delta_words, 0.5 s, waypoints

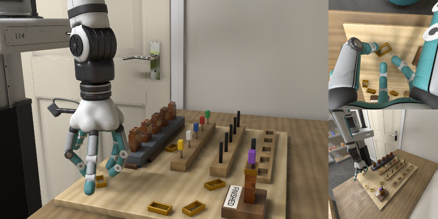R -134 294 660, 0 100 0, 94 0 33, 38, tips 0 -28 146, 113 -37 129, 16 22 146, -16 22 146, -111 -36 131. Base. Camera 343, 0 25 97, 100 1 0

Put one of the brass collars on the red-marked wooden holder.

R right 1 down 5 away 1 tipaway 0 open 1t500499500i500500500m500500500r500500500l497499497
